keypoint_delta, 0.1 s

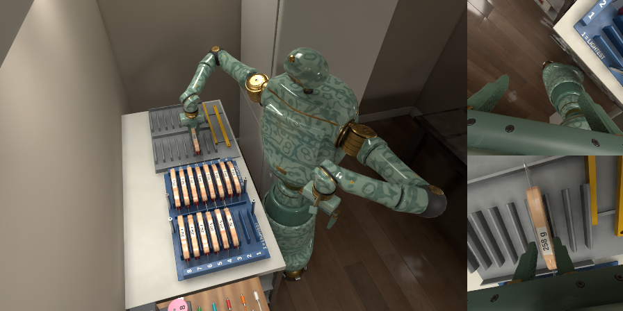R -200 1025 1129, 1 100 0, 97 0 26, 26. L 276 886 566, 0 100 0, -71 0 70, 110. Base. Camera 1131, 0 72 69, 100 0 0

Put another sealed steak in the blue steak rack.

R500508500 L500500500 B500500500
